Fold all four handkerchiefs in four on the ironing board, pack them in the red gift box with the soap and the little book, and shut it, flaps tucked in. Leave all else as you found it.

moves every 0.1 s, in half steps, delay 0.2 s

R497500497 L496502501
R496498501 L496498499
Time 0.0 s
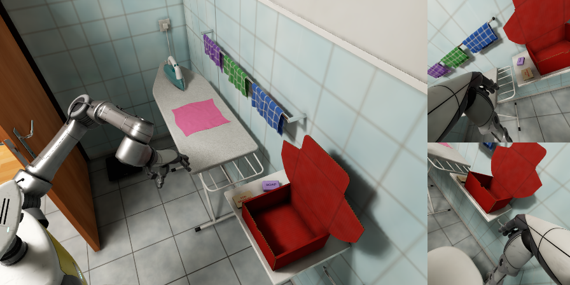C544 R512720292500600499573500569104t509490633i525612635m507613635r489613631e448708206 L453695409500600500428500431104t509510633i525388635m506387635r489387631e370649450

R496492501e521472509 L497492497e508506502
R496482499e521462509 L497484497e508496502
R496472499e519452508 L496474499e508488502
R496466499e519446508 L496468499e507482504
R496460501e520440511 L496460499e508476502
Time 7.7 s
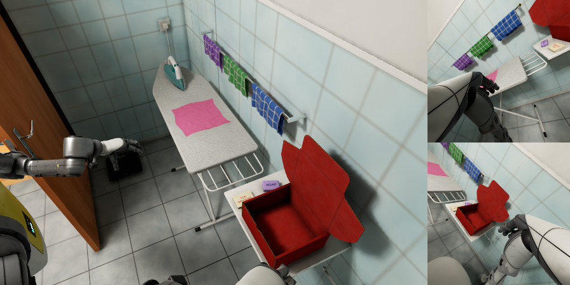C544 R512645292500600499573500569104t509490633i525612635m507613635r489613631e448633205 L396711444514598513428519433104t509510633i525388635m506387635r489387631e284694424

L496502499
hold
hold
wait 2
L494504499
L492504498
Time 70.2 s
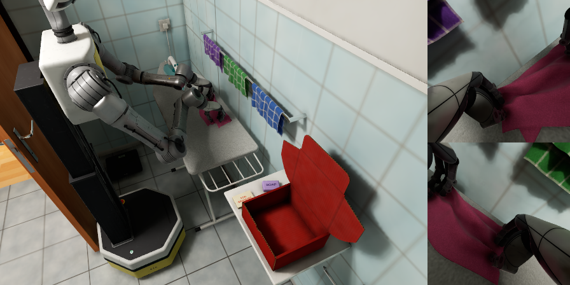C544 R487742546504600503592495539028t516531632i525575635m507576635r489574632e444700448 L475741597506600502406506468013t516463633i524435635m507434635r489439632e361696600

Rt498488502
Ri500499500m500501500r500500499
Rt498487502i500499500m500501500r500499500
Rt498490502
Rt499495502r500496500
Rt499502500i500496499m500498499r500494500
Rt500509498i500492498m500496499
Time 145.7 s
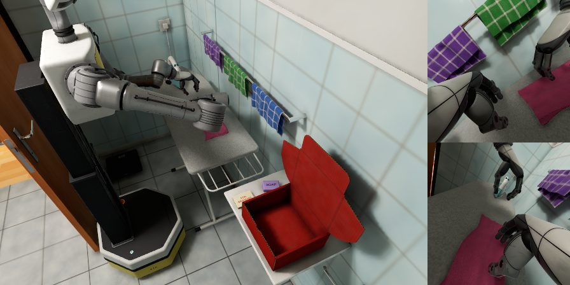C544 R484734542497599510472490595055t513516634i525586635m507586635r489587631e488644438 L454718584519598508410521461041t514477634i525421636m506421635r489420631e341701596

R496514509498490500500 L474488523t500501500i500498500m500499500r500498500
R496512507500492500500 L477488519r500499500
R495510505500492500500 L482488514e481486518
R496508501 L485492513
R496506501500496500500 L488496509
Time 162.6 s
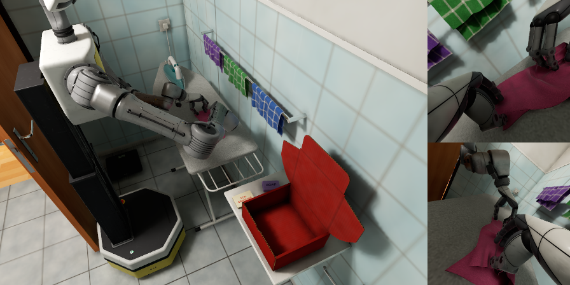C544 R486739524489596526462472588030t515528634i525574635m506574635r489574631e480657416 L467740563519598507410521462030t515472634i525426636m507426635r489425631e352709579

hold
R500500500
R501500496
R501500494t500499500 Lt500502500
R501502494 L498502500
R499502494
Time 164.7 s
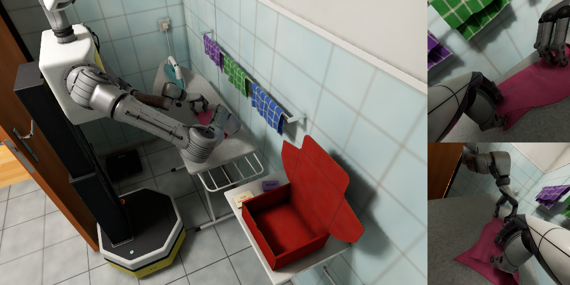C544 R489740519490596526462472588027t515531633i525574635m506574635r489574631e479658413 L467740563520598507410521462030t515472634i525426636m507426635r489425631e352709579

R500506492t497483502
hold
Rt497483502
Rt497483502
Rt497482502
R499506496 L498502500
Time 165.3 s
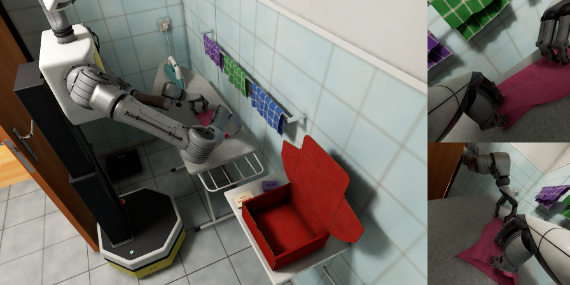C544 R489740518490596526462472588029t515529634i525574635m506574635r489574631e479658412 L467740563520598507410521462030t515472634i525426636m507426635r489425631e352709579

R499504496t497482502r500501500 L498498500
R499498496498500501500t497482501 L498494500
R499492496t497482501i500501500m500501500r500501500 L498486501t499504500
R499488496498500500500 L498480501t500501500
R499484498498500500500i500502500m500502500r500502500 L498476500502498500500t500499500i500499500r500499500
R498484500498500500500t500497499i500502500 L496474499m500499501
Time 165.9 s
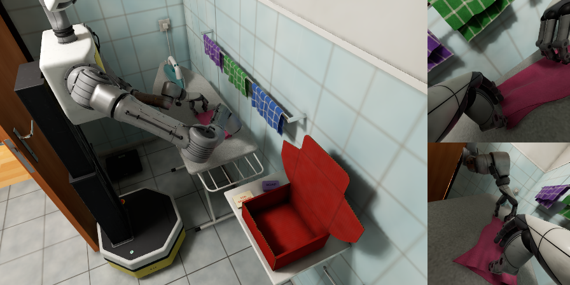C544 R489738517489596524463473589047t512512636i525575635m506575635r489576631e479656411 L467737563519598508410521462033t514475635i525426636m507426635r489425631e352709579

R498488500496500499500t499496499i500500501r500503500 L496474501
R500494498494500499500t499498499i500495499m500497500r500499500 L493474504m500499500r500499500
R502496499495500497500t500501499i500506500m500506500r500505500 L490474508r500501500
R505496497493500496500t501506499 L485474511t500501500i500499500m500499500r500499500
R506496493493500496500t501508499i500510500m500508500r500507500 L480474514t500500499i500500499m499500500r500501500
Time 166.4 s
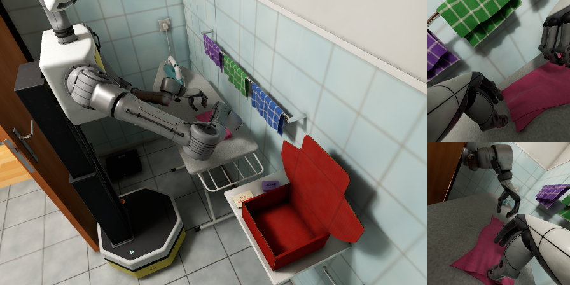C544 R490736516491597520462478590052t512510634i525578635m507579635r489580631e481652412 L466731564519598509410521462033t514474635i525425636m507425635r489425631e353709580

R506496493493498496500t501506500m500504500 L478472515t500501500i500498500m500499500r500498500
R504496493493498496500i500503500m500503500r500503500 L475470519t500500499i500499500r500499500e488490524
R503498495493500496500t500499500i500503500m500503500r500503500 L470470522t500502500i500498500m500498500r500498500e483488527
R503498497493500496500t500499500i500501500m500501500r500501500 L467472525t500501500i500499500m500499500e480490526
R502502499494500499500t500498500i500502500m500502500r500502500 L465472529t500502500i500498500m500499500r500498500
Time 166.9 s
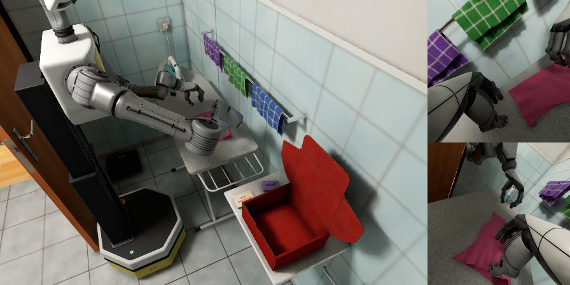C544 R492736514494599514461485591054t513516634i525586635m507586635r489586631e483649413 L460723569519598508410521462036t514475634i525423635m506423635r489423631e349707584

R500506498496500499500t500499500i500501500m500501500r500501500 L463470528i500499500m500499500
R500512498t500499500m500501500 L463472528i500499500
R500512498i500501500m500501500r500501500e502504511 L465474527m500499500
R499510498e502502509 L473482518500500500500
R499506498e501502506 L483486512
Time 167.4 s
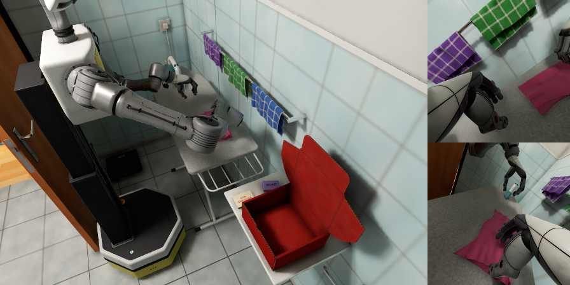C544 R493739514494599511461487591056t513515634i525587635m507587635r489588631e483649415 L451717575519598508410521462039t514477634i525422635m506422635r489421631e341704590

R498502500498500500500e499504504
L496496501
hold
R498498500
hold
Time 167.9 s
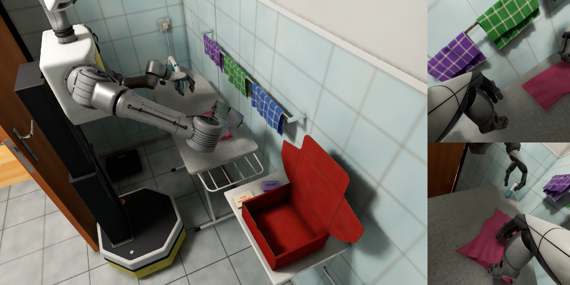C544 R493739514494599510461488591057t513515634i525587635m507588635r489588631e484649415 L449715577519598508410521462039t514477634i525422635m506421635r489421631e339703592

hold
R499500498
R499500494
R503502488
R503504486
R501504488
R499502496
R498504500
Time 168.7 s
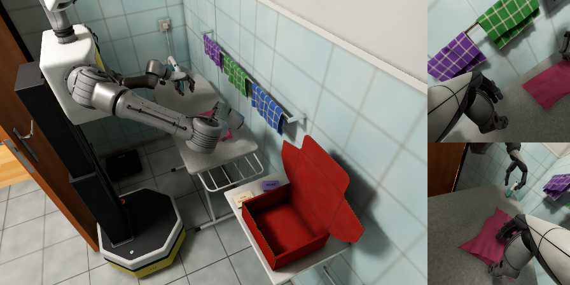C544 R494740512494599510461488591057t513515634i525587635m507588635r489588631e483649414 L449715577519598508410521462039t514477634i525422635m506421635r489421631e339703592

R498508501
hold
L500500500
R498506500502500500500
hold
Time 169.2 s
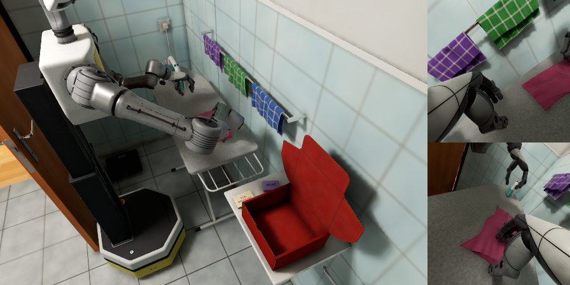C544 R494741512495599510461489591057t513514634i525587635m507588635r489588631e483650414 L449715577519598508410521462039t514477634i525422635m506421635r489421631e339703592

R498504500
Rt500500501
hold
hold
R498506500
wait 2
R498504500
Ri500499500r500499500
R498504501t500506499i500497500m500498500
Rt501512499i500493500m500497500r500497500
R495504503t501519497i499490499m500495499
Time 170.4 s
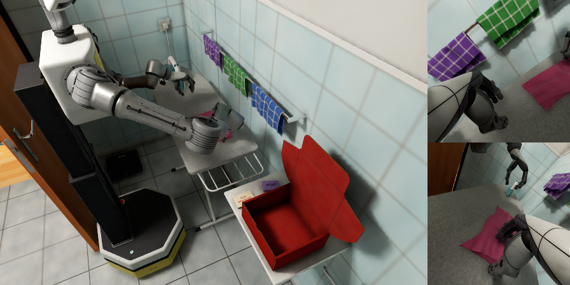C544 R494741512495599510461489591056t513515634i525586635m507587635r489588631e483649414 L449715577519598508410521462039t514477634i525422635m506421635r489421631e339703592

R495504505t501517497i499491499m500494499r500497500
R495502505t499494501i500503501m500499501r500498500
R495500503t498487502i501504501m500499501r500497500
R496500501t497486502
R496504501t498490502i500498500m500497500r500497500
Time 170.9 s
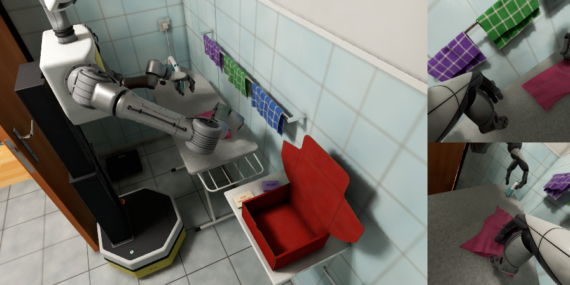C544 R494741513495599511461488591040t515526633i525581636m507582635r489583631e483650415 L449715577519598508410521462039t514477634i525422635m506421635r489421631e339703592

R498506501t498491502
Rt499497501i500497500m500498500r500498500
R498506500t500502500r500495500
R498506501t500508498i500495499m500497499r500493500
Rt501515497i499491498m500495499r500494500
